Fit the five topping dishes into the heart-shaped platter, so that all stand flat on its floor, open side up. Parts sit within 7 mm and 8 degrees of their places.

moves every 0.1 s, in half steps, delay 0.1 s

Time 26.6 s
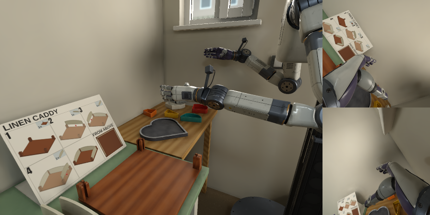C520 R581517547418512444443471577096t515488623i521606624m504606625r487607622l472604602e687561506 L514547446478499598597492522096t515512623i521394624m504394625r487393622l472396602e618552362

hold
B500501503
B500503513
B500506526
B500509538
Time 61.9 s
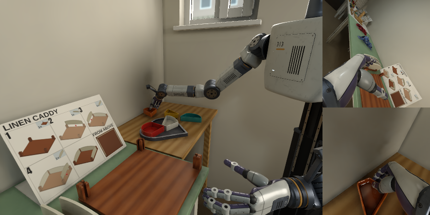C520 R475615567454589503504499600000t516542624i521555625m504554625r487552622l472552609e576568513 L533577334421499562562492578096t515512623i521394624m504394625r487393622l472396602e667582334

R511444473500476500500
R519466459499460498500
R524484446500448500500r500496498
R528496436500440500500
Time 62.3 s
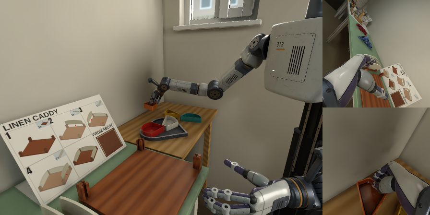C520 R477603562455589497489498599000t517541624i522555625m505553625r488549621l472550609e583570518 L533577334421499562562492578096t515512623i521394624m504394625r487393622l472396602e667582334

R530498433500438500500
R531498434500438500500
R532502431498438501500e564486546
R530500433498436501500
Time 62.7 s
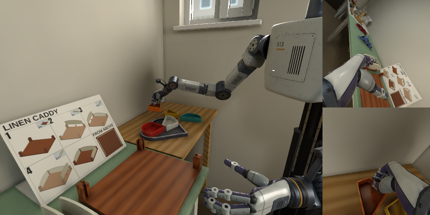C520 R483603548460589480451497587000t516541624i522555625m505553625r487549621l472550609e597573524 L533577334421499562562492578096t515512623i521394624m504394625r487393622l472396602e667582334

R530500433498436501500
R530500433498438501500
R530500433498438501500
R527500432498438501500
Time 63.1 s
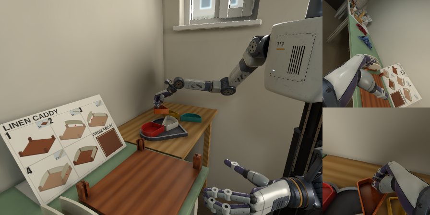C520 R490603534471589465419497559000t516541624i522555625m505553625r487549621l472550609e606568534 L533577334421499562562492578096t515512623i521394624m504394625r487393622l472396602e667582334

R527500432498438501500
R529500431498438501500
R529498431498438501500
R527500432498436501500
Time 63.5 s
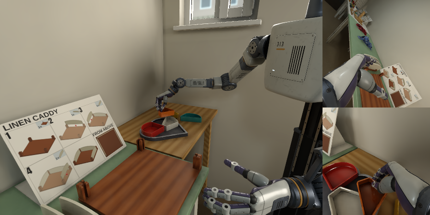C520 R497603518490589456401496515000t516541624i522555625m505553625r487549621l472550609e608561540 L533577334421499562562492578096t515512623i521394624m504394625r487393622l472396602e667582334

R526500430498438501500
R526500430497438499500
R527498428499438498500i498478490m500490495r501495498
R528498429499438498500
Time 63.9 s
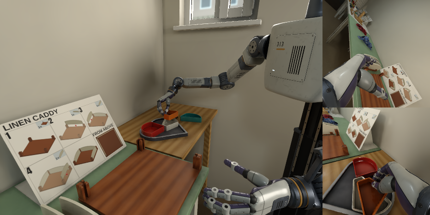C520 R502603506506589455402496478000t516541624i522555625m505553625r487549621l472550609e604561539 L533577334421499562562492578096t515512623i521394624m504394625r487393622l472396602e667582334

R527498428498438501500
R527500428498438501500
R527500428497440499500
R528500429499440498500
